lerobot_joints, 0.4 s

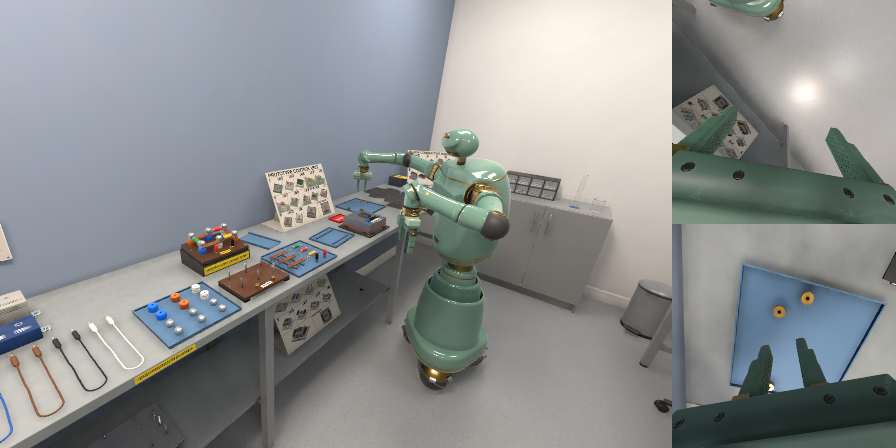R joints 118 78 -105 88 129 -109 -33, 482 -520 99, 1 1 -100, -98 21 0, 30. L joints 100 72 -78 121 136 -121 92, 433 331 123, 1 0 -100, -1 100 0, 110. Torso joints 229. Base. Camera 817 1422 627, -9 -93 -37, -100 7 7
{"right_j1.pos": 118.1, "right_j2.pos": 77.9, "right_j3.pos": -104.6, "right_j4.pos": 87.9, "right_j5.pos": 128.8, "right_j6.pos": -109.5, "right_j7.pos": -33.3, "right_grip.pos": 28, "left_j1.pos": 100.3, "left_j2.pos": 71.8, "left_j3.pos": -78.2, "left_j4.pos": 121.2, "left_j5.pos": 135.7, "left_j6.pos": -121.4, "left_j7.pos": 91.7, "left_grip.pos": 100, "t1.pos": 229.4, "forward.pos": 0.0, "left.pos": 0.0, "turn_left.pos": 0.0}

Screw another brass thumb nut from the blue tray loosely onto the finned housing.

{"right_j1.pos": 111.3, "right_j2.pos": 78.8, "right_j3.pos": -102.8, "right_j4.pos": 83.4, "right_j5.pos": 124.5, "right_j6.pos": -102.9, "right_j7.pos": -59.4, "right_grip.pos": 28, "left_j1.pos": 100.3, "left_j2.pos": 71.8, "left_j3.pos": -78.2, "left_j4.pos": 121.2, "left_j5.pos": 135.7, "left_j6.pos": -121.5, "left_j7.pos": 91.7, "left_grip.pos": 100, "t1.pos": 229.4, "forward.pos": -0.1, "left.pos": -0.1, "turn_left.pos": 0.0}
